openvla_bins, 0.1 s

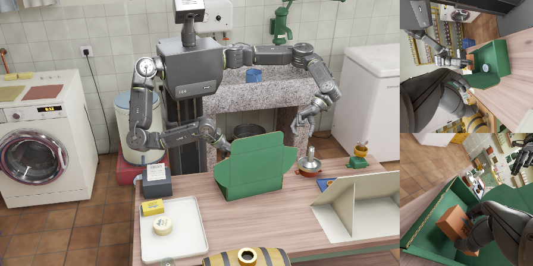R 135 136 1487, 6 95 31, 100 -7 4, 41, tips 13 12 104, 20 66 105, 5 66 105, -8 36 47, -18 35 43. L 409 3 1405, -11 96 -24, 95 3 -31, 35, tips 13 -15 104, 20 -63 105, 5 -63 105, -8 -34 56, -17 -33 50. Base. Camera 1004, -4 -85 -52

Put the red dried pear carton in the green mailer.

128 139 134 128 128 128 84 128 128 128 128 128 128 128 128 128 128 128 128 128 128 128 128 128 128 128 128 128 112 128 128 128 128 128 128 128 128 128 128 128 128 128 128 128 128 128 128
